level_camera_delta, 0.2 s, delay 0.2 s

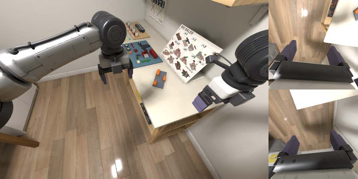R 256 288 170, 0 100 0, 95 0 30, 94. L -68 290 290, 0 100 0, 95 0 30, 94. Base. Head -17 53. Camera 606, 0 79 61, 100 0 0

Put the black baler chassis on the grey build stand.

R500500500 L500579500
